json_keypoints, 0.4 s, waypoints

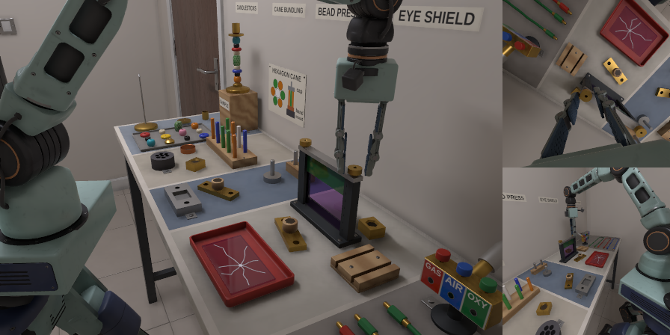R 599 46 179, 0 0 -100, -97 25 0, 36. Base. Camera 399 -592 461, 1 91 -41, 100 -2 -1
{"arm": {"points": [598.5, 45.8, 298.7, 625.5, 39.2, 178.7, 571.6, 53.2, 178.7]}, "base": [0.0, 0.0, 0.000]}

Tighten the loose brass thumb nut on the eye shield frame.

{"arm": {"points": [599.0, 45.8, 298.6, 618.4, 53.1, 178.6, 579.0, 39.3, 178.7]}, "base": [-0.1, 0.0, 0.000]}
